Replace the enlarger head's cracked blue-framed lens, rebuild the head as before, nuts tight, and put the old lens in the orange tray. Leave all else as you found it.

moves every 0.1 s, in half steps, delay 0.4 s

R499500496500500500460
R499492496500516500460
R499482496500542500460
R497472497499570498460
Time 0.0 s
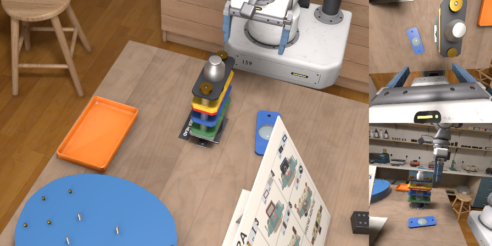C550 R539698476499600501406499533110e565628553

R493468496499590498460
R486470494500600500460
R477478494502604499461
R469488494501604498500
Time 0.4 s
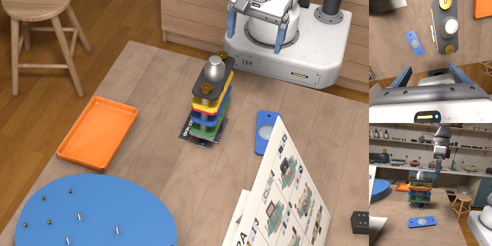C550 R539695476499600500415499552092e565628553

R460494493499604498500
R458498491500604500500
R456500492500604500500
R459504493502604499500
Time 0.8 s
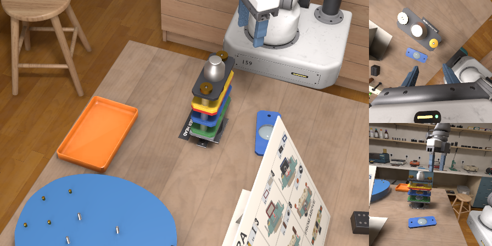C550 R536690476500600500473500596056e565628553

R465510493502602499500
R475518493500602500500
R484528494500604500500
R491530496502592499500
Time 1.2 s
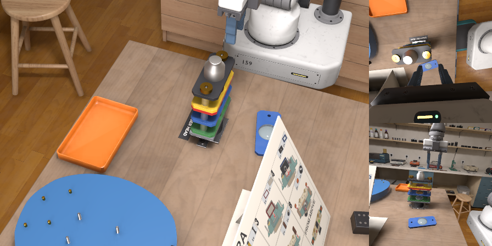C550 R528689475500600500540500592040e562628550

R495528495502574499500
R497518497500548500500
hold
hold
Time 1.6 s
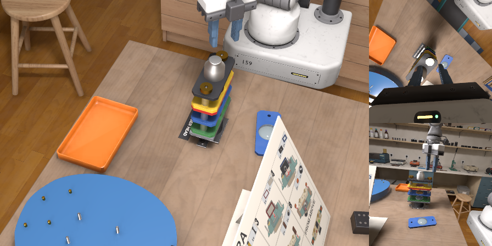C550 R523694474500600500595500530040e560629547

R499500496500500500500
hold
R497500497500500500495
R497506497
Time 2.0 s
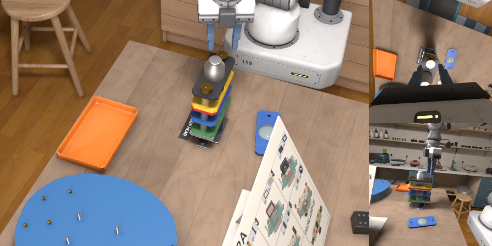C550 R523697474500600500600500502040e560629547

R498518499
R499524498
R499526496
R499524496502500501500
R497520497502500501465
R497514497500500500500
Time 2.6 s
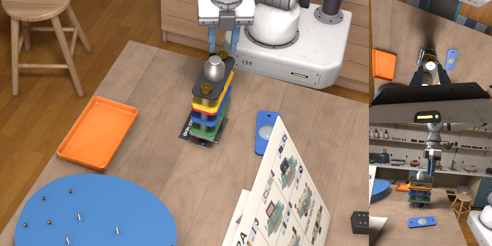C550 R523700474500600500600500502035e560629547

hold
hold
hold
R497504497500472500500
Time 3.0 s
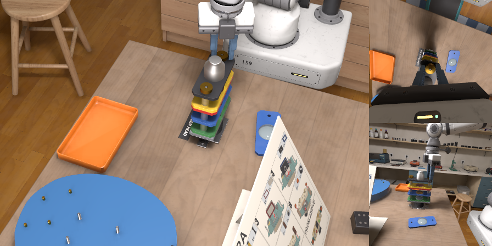C550 R523705474499600501600501502024e560629546

R497504497500430500500
R497504497500402500500
R497504497500392500500
R499504496500392500500
R499504496500392500500
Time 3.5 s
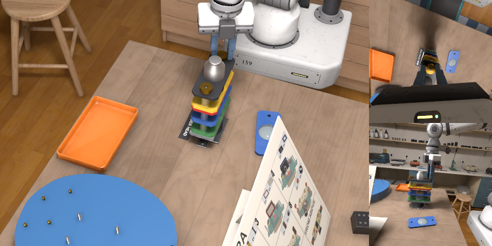C550 R523705474499600500600501504023e560629546

R499504496500390500500
R499504496500390500500
R499504498500392500500
R499504498500392500500
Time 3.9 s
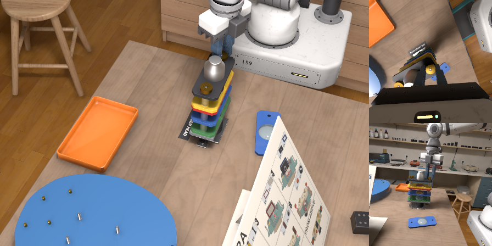C550 R523705474500600500566500575023e560629546

R499504498500392500500
R499504498500392500500
R499504498500390500500
R498504499500390500500
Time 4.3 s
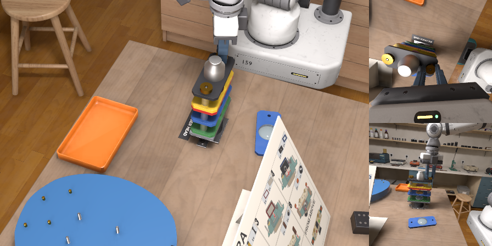C550 R523705474500600500492500600023e560629545

R498504499500392500500
R498504499500392500500
R498504499500392500500
R498504499500390500500
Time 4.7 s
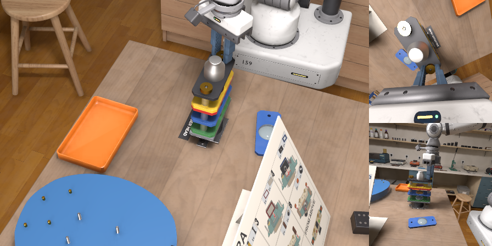C550 R523705474500600500423500564023e560629545

R498504499500390500500
R498504499500392500500
R498504499500392500500
R498504499500392500500
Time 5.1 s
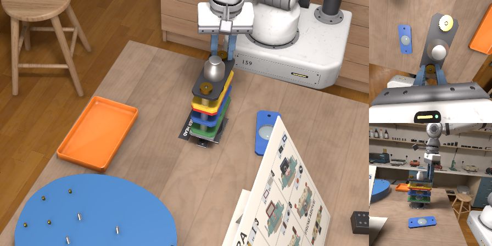C550 R523705474500600500401500490023e560629545

R498504499498392501500
R498504499498390501500
R498504499500390500500
R497504497500392500500
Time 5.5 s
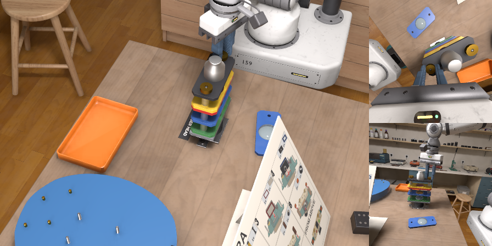C550 R523704474500600501431501428023e560629545

R497504497500392500500
R497504497500392500510
R497504497500418500500
R497504497500462500500
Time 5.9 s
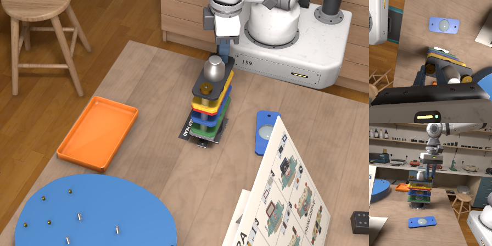C550 R523704474500600500514500401023e560629546

hold
hold
hold
hold
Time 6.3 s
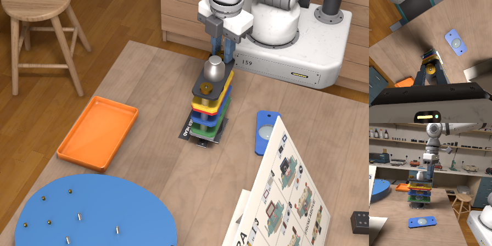C550 R523704474500600501572500431023e560629545

hold
hold
R496500495
hold
R496500495
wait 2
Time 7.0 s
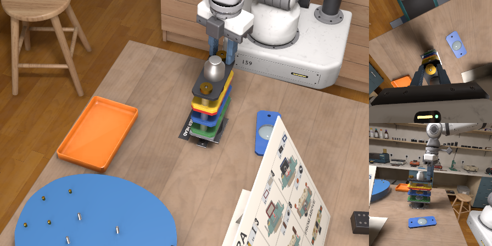C550 R523705474500600501578500438033e560629545

R499500496500546500500
R499500496500594500500
R499500496500614500500
R497500497500614500500
R497498497500614500500
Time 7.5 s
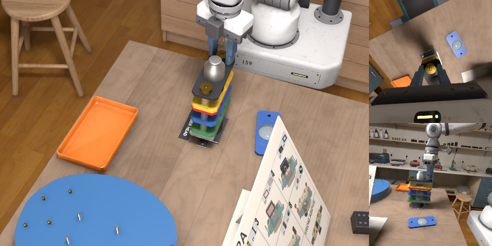C550 R523705474500600501576500435033e559629545

R497498497502616499500
R499500496502616499500
R499500496500614500500
R497500497500614500500
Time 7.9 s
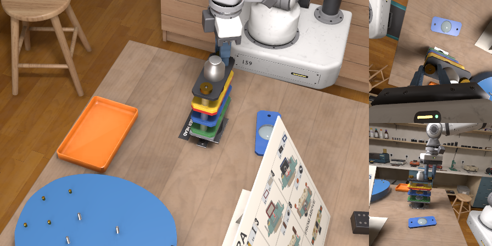C550 R523705474500600500503500400033e560629545

R497500497500616500500
R496500495499616498500
R499500496499614498500
R497500497502614499500
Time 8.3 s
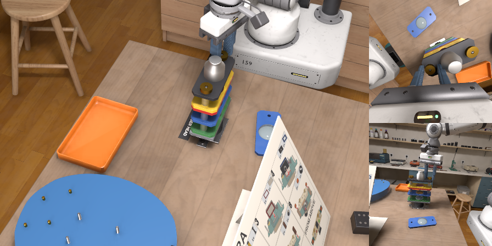C550 R523705474500600500434500425033e560629545

R499500496502614499500
R499500496500616500500
R498500499500616500500
R497500497499614498500
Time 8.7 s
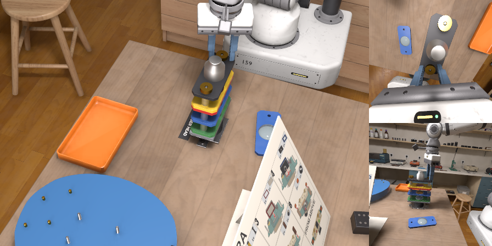C550 R523705474500600500401500512033e560629545

R496500495499614498500
R497500497500616500500
R499500496502616499500
R499500496500614500500
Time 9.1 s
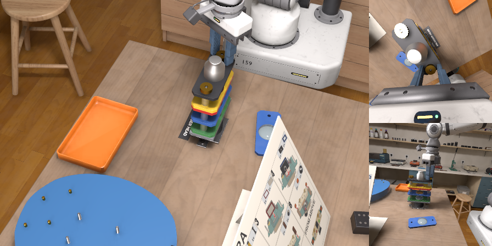C550 R523705474499600500444499583033e560629545

R497500497500606500467
R498498499500568500500
hold
hold
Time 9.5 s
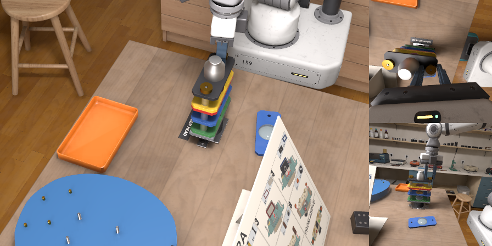C550 R523705474500600501516500599033e559629545

hold
hold
R498500492500492500500
R498500492500452500500
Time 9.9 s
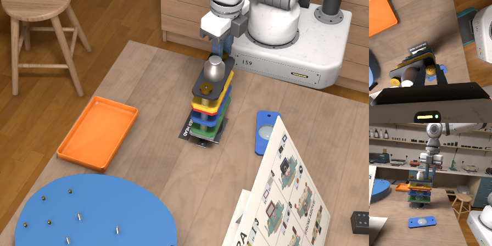C550 R523705474500600501562500578024e560629545

R498500492500410500500
R498500494500388500500
R498500494500384500500
R498500494500382500500
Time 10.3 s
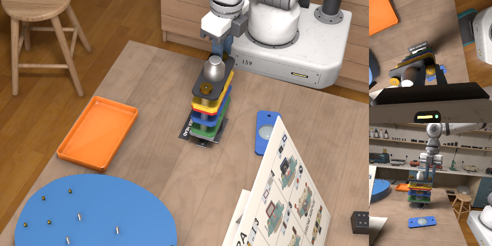C550 R523705474500600501557500582023e560629545

R498500494500382500500
R496500495500384500500
R496500495500384500500
R496500495500384500500
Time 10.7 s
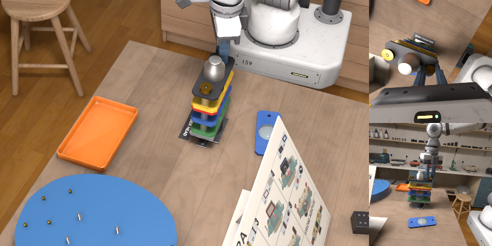C550 R523705474500600501481499598023e560629545

R496500495500384500500
R496500495500384500500
R496500495500382500500
R496500495500382500500
